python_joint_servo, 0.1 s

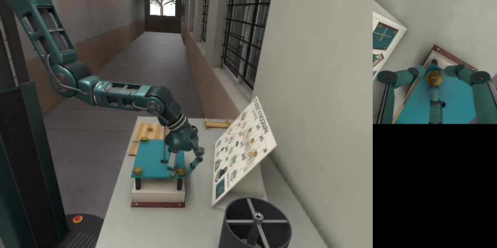R joints -4 16 76 15 -54 158, 538 53 130, 0 1 -100, -93 -37 -1, 39, tips 0 -28 152, 24 14 152, -24 14 152. Torso joints 809. Base. Camera 720 -520 586, -26 86 -44, 95 32 6
arm.servo_j([-0.063, 0.283, 1.326, 0.254, -0.944, 2.754])
arm.gripper.move(0.039)
arm.move_thumb(0.000, -0.028, 0.152)
arm.move_index(0.024, 0.014, 0.152)
arm.move_middle(-0.024, 0.014, 0.152)
torso.move(0.809)
base.move(0.000, 0.000, 0.000)

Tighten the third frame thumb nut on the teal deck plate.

arm.servo_j([-0.061, 0.279, 1.361, 0.250, -0.975, 2.762])
arm.move_index(0.024, 0.015, 0.152)
arm.move_middle(-0.023, 0.014, 0.153)
base.move(0.000, 0.000, -0.001)
